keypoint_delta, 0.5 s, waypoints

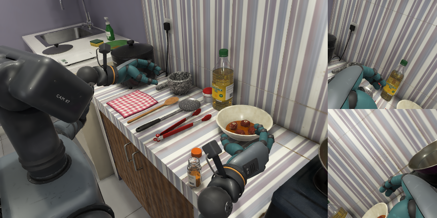R 156 394 481, 1 17 99, 99 -17 2, 69, tips 15 6 125, 24 89 126, 6 90 125, -10 40 66, -21 39 59. L -64 329 745, 89 46 -2, -11 16 -98, 55, tips 15 -13 125, 24 -82 126, 6 -84 125, -10 -40 65, -21 -39 59. Camera 612, -5 53 85, 99 10 0

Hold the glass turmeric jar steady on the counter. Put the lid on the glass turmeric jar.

R470581499428508459430531512t500497500i500501500m500501500r500500500l500500501 L640566423417591521422584531t500504500i500497500m500498501r500500501l500500501
